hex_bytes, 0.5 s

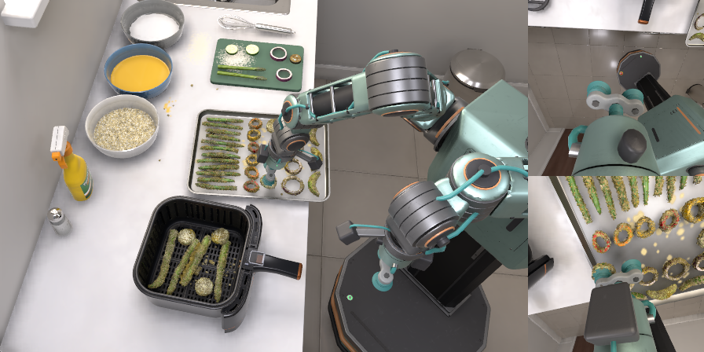R 63 1087 703, -21 98 6, 9 -4 100, 0. L 231 769 321, -1 100 2, 29 -2 96, 40. Camera 1138, 4 84 54, 100 -5 0

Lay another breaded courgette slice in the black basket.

A2A56D4AAAE5B55862FFF800800800800800800000
